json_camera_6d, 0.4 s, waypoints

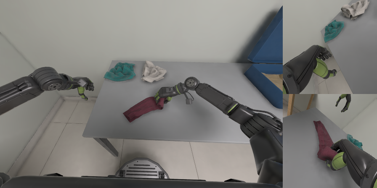R 125 56 669, -18 61 77, -97 -22 -6, 16, tips 15 31 122, 21 61 124, 4 63 124, -12 61 122, -28 63 109. L -290 -4 567, 0 64 77, -11 76 -64, 51, tips 15 -14 124, 21 -80 125, 4 -80 125, -13 -80 122, -28 -83 110. Base. Head 1 50. Camera 1331, 0 -64 -77
{"right": {"position": [0.125, 0.056, 0.669], "rotation": [-0.134, 0.761, -0.635, -0.975, -0.217, -0.055], "gripper": 0.016, "thumb": [0.015, 0.031, 0.122], "index": [0.021, 0.061, 0.124], "middle": [0.004, 0.063, 0.124], "ring": [-0.012, 0.061, 0.122], "little": [-0.028, 0.063, 0.109]}, "left": {"position": [-0.290, -0.004, 0.567], "rotation": [0.993, 0.090, -0.071, -0.114, 0.760, -0.640], "gripper": 0.051, "thumb": [0.015, -0.014, 0.124], "index": [0.021, -0.080, 0.125], "middle": [0.004, -0.080, 0.125], "ring": [-0.013, -0.080, 0.122], "little": [-0.028, -0.083, 0.110]}, "base": [0.000, 0.000, 0.000], "head": [0.026, 0.872]}

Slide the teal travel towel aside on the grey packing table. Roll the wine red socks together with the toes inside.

{"right": {"position": [0.124, 0.055, 0.669], "rotation": [-0.134, 0.757, -0.639, -0.963, -0.253, -0.098], "gripper": 0.000, "thumb": [0.016, 0.037, 0.122], "index": [0.021, 0.055, 0.124], "middle": [0.004, 0.058, 0.124], "ring": [-0.012, 0.056, 0.122], "little": [-0.027, 0.058, 0.109]}, "left": {"position": [-0.290, -0.004, 0.567], "rotation": [0.993, 0.090, -0.071, -0.114, 0.760, -0.640], "gripper": 0.052, "thumb": [0.015, -0.014, 0.124], "index": [0.021, -0.079, 0.125], "middle": [0.004, -0.080, 0.125], "ring": [-0.013, -0.080, 0.122], "little": [-0.028, -0.083, 0.110]}, "base": [0.000, 0.000, 0.000], "head": [0.026, 0.873]}
